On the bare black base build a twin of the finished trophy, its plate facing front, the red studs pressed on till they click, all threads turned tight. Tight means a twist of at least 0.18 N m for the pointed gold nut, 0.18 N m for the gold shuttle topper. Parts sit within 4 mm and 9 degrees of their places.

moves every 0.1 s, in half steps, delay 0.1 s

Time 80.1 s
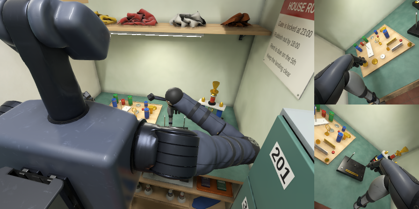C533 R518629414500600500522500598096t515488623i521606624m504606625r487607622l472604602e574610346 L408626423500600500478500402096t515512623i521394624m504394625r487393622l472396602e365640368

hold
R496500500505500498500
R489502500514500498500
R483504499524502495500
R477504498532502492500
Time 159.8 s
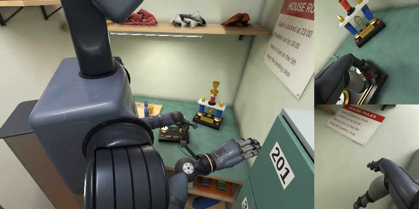C533 R574615346581553523552415514096t515488623i521606624m504606625r487607622l472604602e483635265 L540683443499600501447500415012t515467624i524441625m506439625r490457556l478459551e448636406

hold
hold
L512504492501500503500
L524510486503500503500e525498509
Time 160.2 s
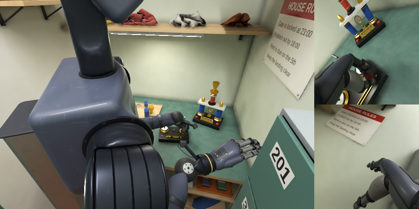C533 R573615346581553523551415514096t515488623i521606624m504606625r487607622l472604602e483635265 L541684443498600501448500415012t515467624i524441625m506439625r490457556l478459551e449636405

L520514489e519496517
L508516497e505496518
L503514499
L500510500
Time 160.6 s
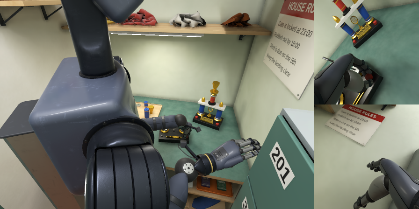C533 R574615346581554523552416514096t515488623i521606624m504606625r487607622l472604602e483635264 L544687441497600502448501415011t515467624i523441625m506440625r490457556l478459551e452635408

L500510500
L500510500
hold
hold
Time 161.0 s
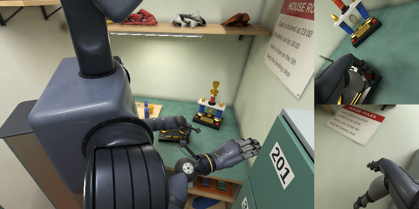C533 R573615346581553523551415514096t515488623i521606624m504606625r487607622l472604602e483635264 L544688441497600502448501415011t515467624i523441625m506440625r490457556l478459551e452635408

L500502500t501489497i499505499m500505498
Lt500496499i500502499m500502499
Lt500501500i500499500m500499500
Lt500502500i500498500m500498500
Lt500503500i500497500m500497500
Lt500504500i500496500m500496500
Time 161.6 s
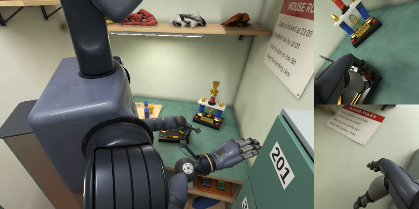C533 R573615346581553523551415514096t515488623i521606624m504606625r487607622l472604602e483635264 L544688441497600502448501415015t515469624i524439625m506438625r490457556l478459551e452635408

Lt500506500i500495500m500495500r500502504l500501502
Lt500507500m500497500r500501503l500502505
Lr500502506l500501504
Lt500505500i500499500r500500504
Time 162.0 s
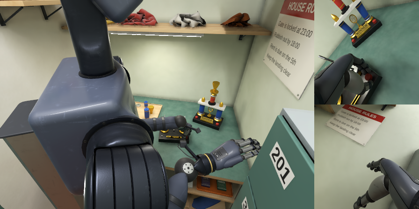C533 R574615346581553523551415514096t515488623i521606624m504606625r487607622l472604602e483635264 L544688441497600502448501415025t515474624i524434625m506433625r490458559l478460555e452635408

Lt500500501i500499500r500500504l501500502
L500500500t500498500i500499500r500500502
L500498500r500500502l500500502
Lr500500502l500500502
hold
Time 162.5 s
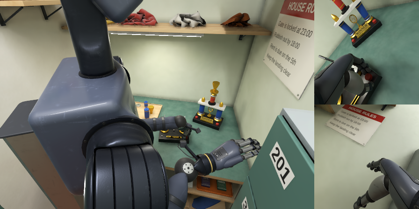C533 R574615346581553523552415514096t515488623i521606624m504606625r487607622l472604602e483635264 L544688441497600502447501415026t515474624i524433625m506433625r490459565l478460559e452635408

Lr500501501
L500496500l501501501
L501482503499500497500
L501472503495500496500
L499478502495500496500
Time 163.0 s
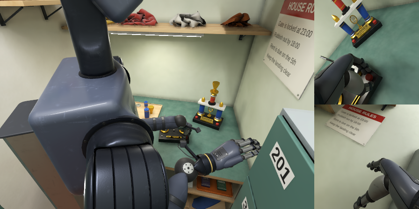C533 R574615346581553523552415514096t515488623i521606624m504606625r487607622l472604602e483635265 L544686441499600502448501415026t515474624i524433625m506433625r490460566l479461560e451635408

hold
hold
hold
Lt500496500i500504500m500504500
hold
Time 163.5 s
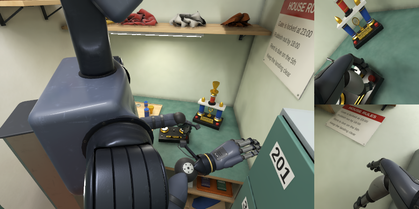C533 R574615346581553523552415514096t515488623i521606624m504606625r487607622l472604602e483635264 L544684441500600500448500415025t515474624i524433625m506433625r490460566l479461560e450635409

Lt500496500i500505500m500504500
Lt500497500i500505500m500504500
Lt500497500i500505500m500504500
Lt500497500i500505500m500504500
